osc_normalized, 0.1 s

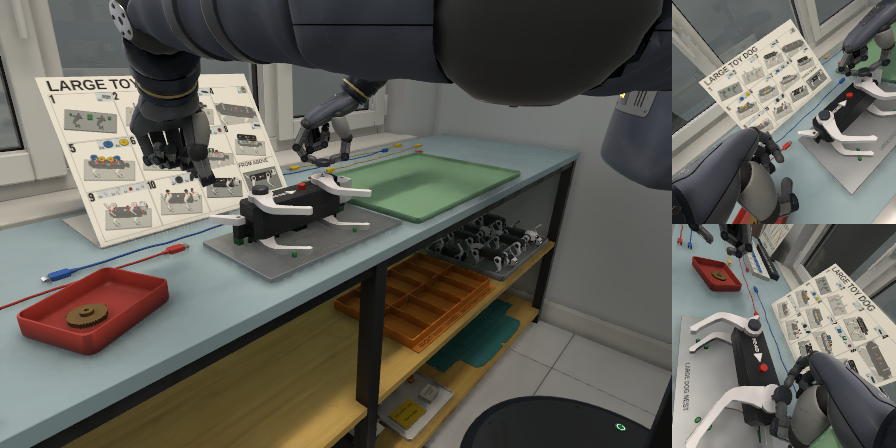R 585 -67 834, -1 0 -100, 94 33 -1, 12, tips 17 28 107, 17 65 108, 6 45 63, -10 43 56, -22 41 51. L 651 226 871, -11 -13 -99, -76 65 0, 12, tips 18 -28 107, 18 -66 108, 7 -43 74, -10 -40 66, -21 -39 60. Base. Camera 337 670 1024, 27 -89 -37, -96 -29 2

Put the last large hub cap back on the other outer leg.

[0.001, 0.002, -0.004, 0.000, 0.000, 0.000, 1.00, 0.000, 0.000, 0.000, 0.000, 0.000, 0.000, 0.000, 0.000, 0.000, 0.000, 0.000, 0.000, 0.000, 0.000, 0.000, 0.000, 0.000, 0.000, 0.000, 0.000, 0.000, 0.75, 0.000, 0.000, 0.000, 0.000, 0.000, 0.000, 0.000, 0.000, 0.000, 0.000, 0.000, 0.000, 0.000, 0.000, 0.000, 0.000, 0.000, 0.000]
